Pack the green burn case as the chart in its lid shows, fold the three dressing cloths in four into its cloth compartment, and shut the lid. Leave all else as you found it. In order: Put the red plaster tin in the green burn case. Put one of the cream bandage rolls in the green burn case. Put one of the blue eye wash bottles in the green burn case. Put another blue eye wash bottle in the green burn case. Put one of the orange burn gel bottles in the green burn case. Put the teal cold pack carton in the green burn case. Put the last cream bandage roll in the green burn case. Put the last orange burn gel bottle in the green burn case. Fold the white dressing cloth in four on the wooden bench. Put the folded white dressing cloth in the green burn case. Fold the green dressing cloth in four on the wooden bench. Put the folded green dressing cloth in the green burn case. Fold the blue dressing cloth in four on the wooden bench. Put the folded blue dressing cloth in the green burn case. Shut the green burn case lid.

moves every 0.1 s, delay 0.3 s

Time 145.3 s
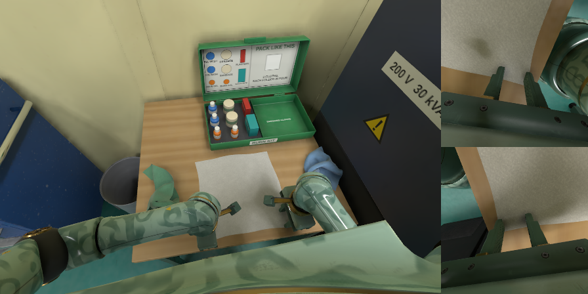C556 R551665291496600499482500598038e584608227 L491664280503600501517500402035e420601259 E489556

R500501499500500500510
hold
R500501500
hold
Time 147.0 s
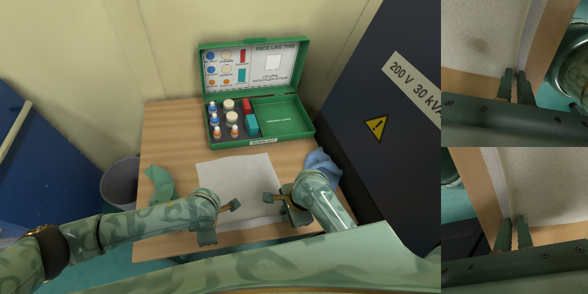C556 R551665294496600500482500598011e583608229 L491664282503600500517500401010e420600260 E489556

R500502503 L498502504
R500502503 L498502504
hold
R500502501 L499502502
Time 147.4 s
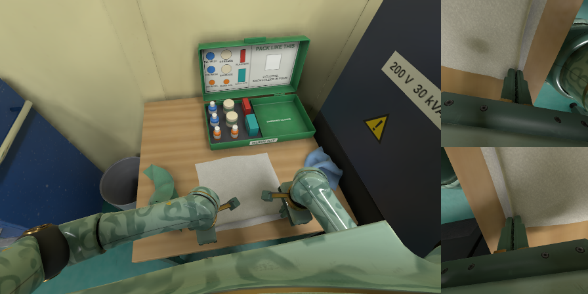C556 R550665295497600499482500598002e582609230 L490664283503600501517500402002e420600261 E489556

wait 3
R500499501 L499499502
R500496502 L499496502
R499491504 L499491504
R499487505 L499486505
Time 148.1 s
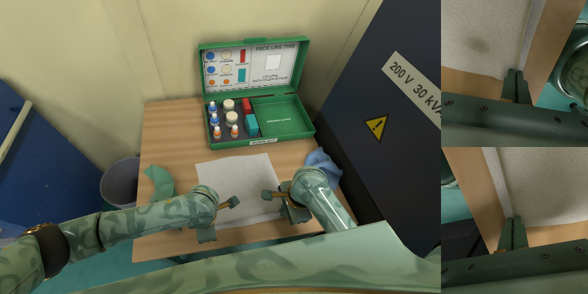C556 R550665295497600499482500598002e582609231 L490664284503600501517500401002e420600261 E489556

R499483508 L499483508500500499500
R498481511500500501500 L499481510
R498481512 L498481512500500499500
R498482513 L498482513
